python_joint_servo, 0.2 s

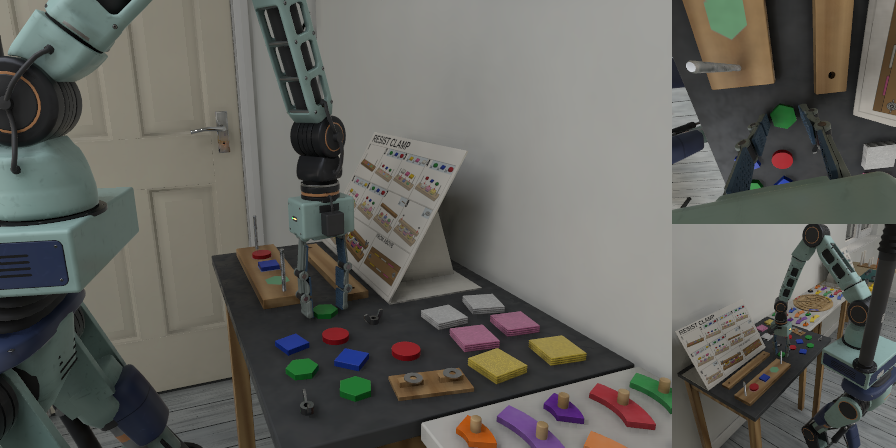R joints -3 41 15 123 -32 20 -68, 407 111 25, 0 0 -100, 92 38 0, 54. Torso joints 380. Base. Camera 355 -714 386, 9 96 -26, 99 -10 -3
arm.servo_j([-0.050, 0.718, 0.270, 2.144, -0.553, 0.348, -1.183])
arm.gripper.move(0.054)
torso.move(0.380)
base.move(0.000, 0.000, 0.000)

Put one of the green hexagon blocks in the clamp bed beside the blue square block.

arm.servo_j([-0.050, 0.717, 0.271, 2.144, -0.553, 0.349, -1.183])
arm.gripper.move(0.034)
